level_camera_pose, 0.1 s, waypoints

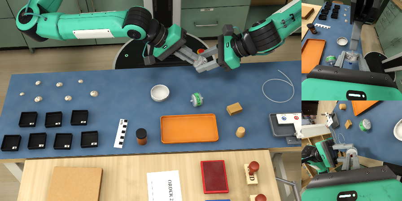R 87 823 740, 76 64 -8, -64 76 6, 8. L 114 843 738, -80 59 8, 10 0 99, 41. Camera 948, -4 81 58, 100 5 0
R522706435576564492436576506008 L529711434420559508510500599041

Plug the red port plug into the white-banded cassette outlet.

R521706435576565492436576507028 L529711434420560508510500599031
